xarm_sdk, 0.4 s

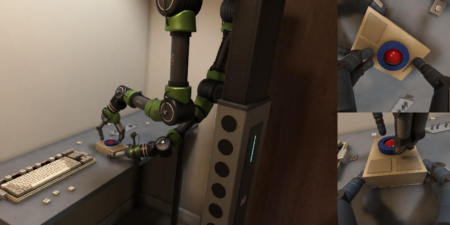R 369 197 824, 94 -4 -34, -4 -100 0, 89, tips 0 -52 145, 12 54 147, -12 54 147. L 437 194 863, -1 -1 -100, 90 43 -2, 69, tips 0 43 145, 12 -43 147, -12 -43 147. Base. Camera -537 1038 1417, 58 -76 -30, -78 -62 8
right.set_servo_cartesian([369.3, 197.1, 824.2, -179.5, -70.0, -3.0])
right.set_gripper_position(603)
right.move_thumb(0.0, -52.2, 145.1)
right.move_index(11.5, 54.4, 146.6)
right.move_middle(-11.5, 54.4, 146.6)
left.set_servo_cartesian([436.9, 193.7, 863.3, -179.1, 0.0, 115.7])
left.set_gripper_position(467)
left.move_thumb(0.0, 43.5, 145.2)
left.move_index(11.5, -42.7, 146.7)
left.move_middle(-11.5, -43.0, 146.5)
base.move(0.0, 0.0, 0.0)

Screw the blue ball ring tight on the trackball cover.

right.set_servo_cartesian([369.6, 197.0, 824.3, -179.3, -70.0, -3.1])
right.set_gripper_position(503)
right.move_thumb(0.0, -19.0, 140.4)
right.move_index(11.5, 26.3, 144.9)
right.move_middle(-11.5, 26.4, 144.9)
left.set_servo_cartesian([436.9, 194.9, 862.8, -179.4, 0.1, 164.2])
left.set_gripper_position(463)
left.move_thumb(0.0, 43.1, 145.8)
left.move_middle(-11.5, -42.6, 146.5)
